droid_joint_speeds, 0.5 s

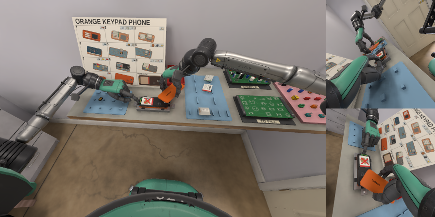R joints 87 35 -85 101 -105 57 -168, 502 11 62, -2 -4 -100, 57 82 -5, 51, tips 15 13 125, 24 80 125, 6 79 125, -10 43 56, -22 42 51. L joints 34 44 -22 80 109 -84 -83, 484 211 -3, 2 -43 -90, 1 90 -43, 0, tips 33 -78 94, 29 -106 121, 6 -40 64, -10 -38 59, -22 -37 55. Torso joints 242. Base. Head 5 46. Camera 132 10 431, 59 6 -80, 8 -100 -1

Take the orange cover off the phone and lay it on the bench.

[0.59, -0.02, -0.70, -0.04, 0.49, -0.44, -0.14, 0.62, 0.000, 0.000, 0.000, 0.000, 0.000, 0.000, 0.000, 0.000, 0.000, 0.000, 0.000, 0.000, 0.000, 0.000, 0.000, 0.00, 0.00, 0.00, 0.01, 0.00, 0.00, 0.00, 1.00, 0.000, 0.000, 0.000, -0.001, 0.000, 0.001, 0.000, 0.000, 0.000, 0.000, 0.000, 0.000, 0.000, 0.000, 0.000, 0.000, 0.000, 0.000, 0.000, 0.00, 0.00]
